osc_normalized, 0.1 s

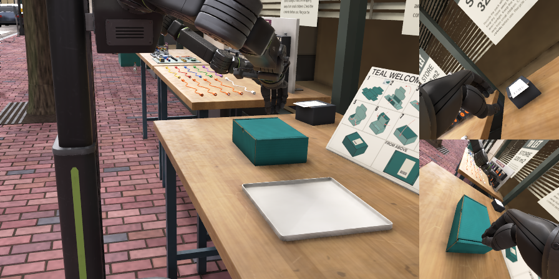R 410 -138 976, 10 18 -98, 46 86 21, 0, tips 12 35 104, 18 42 105, 3 41 105, -10 42 102, -23 44 92. L 567 348 975, 59 16 -79, -76 -20 -62, 23, tips 13 -22 104, 18 -57 105, 3 -57 105, -10 -58 102, -23 -60 92. Base. Camera 2 -1236 1236, 21 93 -29, 98 -21 1

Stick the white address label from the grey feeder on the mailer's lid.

[0.004, -0.002, -0.001, 0.000, 0.000, 0.000, 1.00, 0.000, 0.000, 0.000, 0.000, 0.000, 0.000, 0.000, 0.000, 0.000, 0.000, 0.000, 0.000, 0.000, 0.000, 0.000, 0.003, -0.001, -0.002, 0.000, 0.000, 0.000, 0.43, 0.000, 0.000, 0.000, 0.000, 0.000, 0.000, 0.000, 0.000, 0.000, 0.000, 0.000, 0.000, 0.000, 0.000, 0.000, 0.123, 0.000, -0.016]
